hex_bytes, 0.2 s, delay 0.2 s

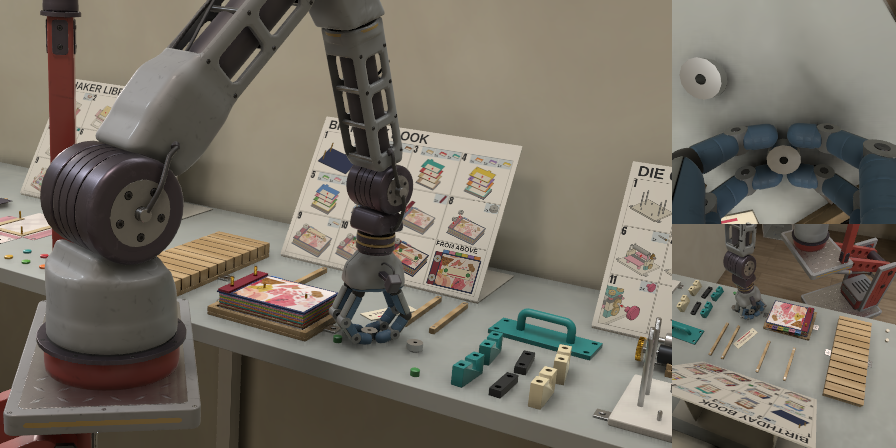R 85 560 1342, 0 100 1, -94 0 -35, 7, tips 18 -12 130, 18 11 130, -18 10 130, -18 -9 131. Base. Camera 557, 2 27 96, 100 -6 0

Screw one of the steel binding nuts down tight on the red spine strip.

800800800800800800FFF80081F7FE8007F47FE800800800800800800800800800
